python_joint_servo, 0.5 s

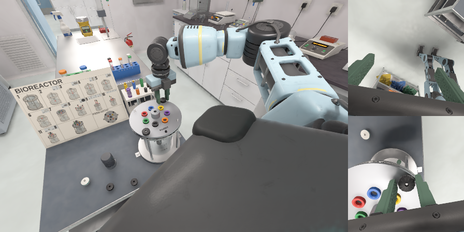R joints 127 63 -114 96 97 -80 46, 493 -402 224, 0 0 -100, -25 -97 0, 33. L joints 129 87 -79 126 -70 114 -136, 308 411 386, 0 0 -100, 0 -100 0, 110. Torso joints 461. Base. Head -49 45. Camera 132 -61 620, 46 -53 -71, -76 -65 0
right.servo_j([2.210, 1.094, -1.987, 1.679, 1.692, -1.404, 0.796])
right.gripper.move(0.033)
left.servo_j([2.254, 1.512, -1.373, 2.200, -1.217, 1.983, -2.376])
left.gripper.move(0.110)
torso.move(0.461)
base.move(0.000, 0.000, 0.000)
head.move(-0.857, 0.793)

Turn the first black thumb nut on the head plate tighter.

right.servo_j([2.208, 1.092, -1.985, 1.678, 1.692, -1.407, 0.780])
right.gripper.move(0.013)
left.servo_j([2.253, 1.513, -1.374, 2.199, -1.218, 1.983, -2.377])
